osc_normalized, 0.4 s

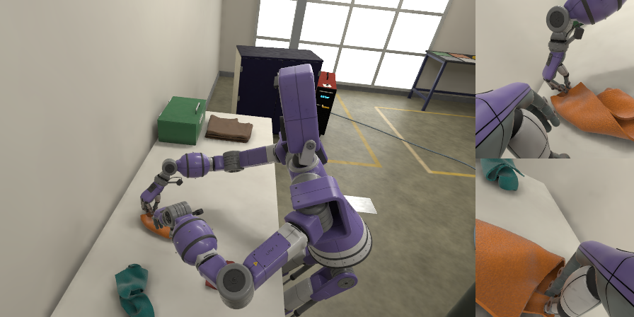R 675 -119 18, 3 3 -100, 67 74 4, 0, tips 14 36 125, 21 50 126, 2 49 125, -12 46 122. L 548 84 133, 6 -6 -100, -64 76 -9, 40, tips 15 -19 124, 21 -75 125, 4 -75 125, -13 -75 122. Base. Camera 318 872 991, -1 -84 -54, -99 -5 9

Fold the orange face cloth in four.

[-0.029, 0.011, 0.117, -0.004, -0.033, 0.046, 1.00, -0.001, 0.003, -0.006, 0.000, 0.000, 0.000, 0.000, 0.000, 0.000, 0.000, 0.000, 0.000, 0.006, 0.018, 0.013, -0.095, 0.028, 0.055, -0.05, 0.001, 0.032, 0.000, 0.000, -0.032, 0.000, 0.000, -0.032, 0.000, 0.000, -0.028, 0.000, 0.000, 0.000, 0.000]
